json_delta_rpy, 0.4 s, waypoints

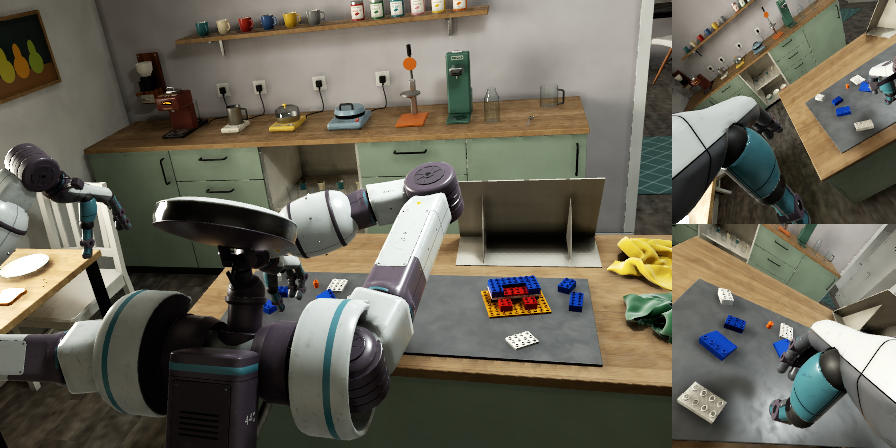R 559 116 113, 0 0 -100, 96 -28 0, 42, tips 21 26 153, 34 89 155, 9 89 154. L 362 459 395, 0 0 -100, -100 1 0, 119, tips 21 14 152, 30 -130 154, 6 -130 154. Base. Camera -707 -503 962, 85 31 -42, 28 -95 -13

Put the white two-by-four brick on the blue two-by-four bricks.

{"right": {"position": {"x": -30.2, "y": 83.8, "z": -16.8}, "rotation": {"roll": -0.1, "pitch": 0.0, "yaw": -3.3}, "thumb": {"thumb_x": 0.2, "thumb_y": -0.1, "thumb_z": 0.0}, "index": {"index_x": 0.0, "index_y": -0.8, "index_z": 0.2}, "middle": {"middle_x": 0.0, "middle_y": 0.2, "middle_z": 0.1}}, "left": {"position": {"x": -0.5, "y": -0.2, "z": -0.1}, "rotation": {"roll": -0.2, "pitch": -0.1, "yaw": -0.1}, "index": {"index_x": 0.0, "index_y": 0.1, "index_z": 0.0}, "middle": {"middle_x": 0.0, "middle_y": 0.1, "middle_z": 0.0}}, "base": {"forward": -0.1, "left": 0.0, "turn_left": 0.0}}
